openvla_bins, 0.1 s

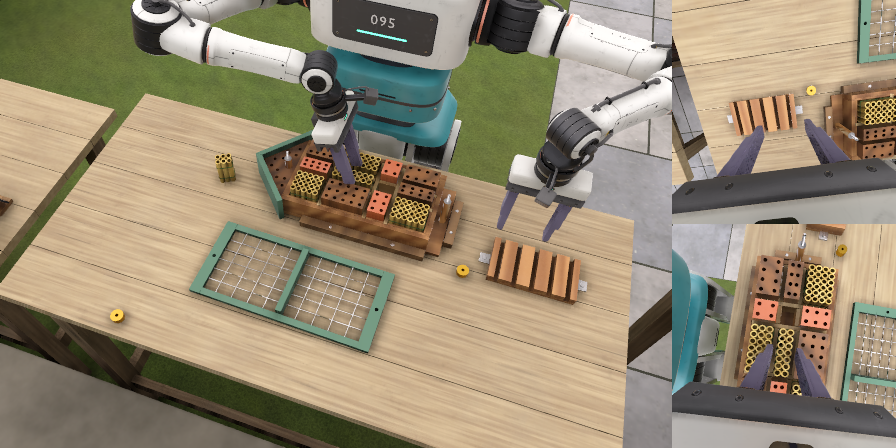R 35 -118 1204, 25 61 75, -32 78 -53, 41. L 361 6 1065, -1 56 83, -95 -27 17, 75. Base. Camera 1029, 1 -56 -83

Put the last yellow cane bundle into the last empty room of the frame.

128 126 125 128 128 128 82 128 128 128 128 128 128 150 128 128 128
